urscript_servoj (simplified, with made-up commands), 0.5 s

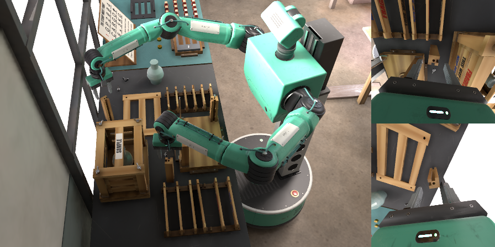R joints 108 18 -124 40 -57 86 -91, 807 -281 181, 0 0 -100, 96 27 0, 58. L joints 107 34 -101 90 104 -88 -58, 638 165 186, 1 0 -100, 92 -39 1, 58. Torso joints 543. Base. Camera 863 1022 1472, -21 -60 -77, -94 35 -2
right: servoj([1.8797, 0.3225, -2.1712, 0.6951, -0.9989, 1.4949, -1.5881])
right: rq_move(121)
left: servoj([1.8692, 0.5883, -1.7641, 1.5665, 1.8082, -1.5397, -1.0176])
left: rq_move(119)
set_torso([0.543])
set_base([0.000, 0.000, 0.0000])

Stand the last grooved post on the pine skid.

right: servoj([1.8260, 0.3261, -2.1780, 0.7331, -1.0243, 1.4162, -1.5497])
left: servoj([1.8062, 0.5869, -1.8066, 1.5768, 1.7637, -1.4658, -1.0124])
set_base([0.000, 0.000, 0.0002])
